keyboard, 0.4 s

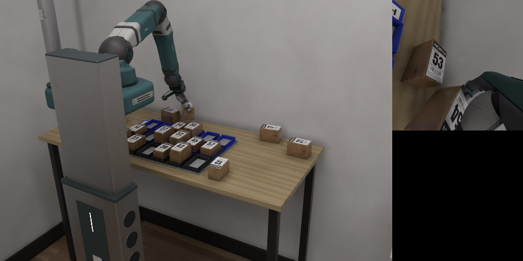R -69 748 2000, 46 88 10, -21 0 98, 96, tips 15 -11 123, 21 105 125, 4 98 125. Base. Camera 851, -1 40 91, 100 3 0

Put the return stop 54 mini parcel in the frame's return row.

> d11 r45 s50 k6 e21 j18 x13 thumb -2 0 0
